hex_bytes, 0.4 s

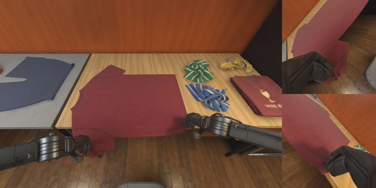R 247 578 285, -1 100 0, -30 0 95, 0, tips 15 38 102, 19 50 105, 3 48 105, -11 44 102, -24 45 92. L -250 575 158, -4 97 -26, -19 -26 -95, 0, tips 12 -41 101, 18 -49 105, 3 -46 104, -10 -43 102, -23 -45 92. Base. Head 0 49. Camera 1381, 0 75 66, 100 0 0

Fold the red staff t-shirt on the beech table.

7FC80F7E081D80A800FFF8008008008008008008008008008008008008008008007F87E57A67F0804801FF6800800800800800800800800800800800800800800800800800800800800
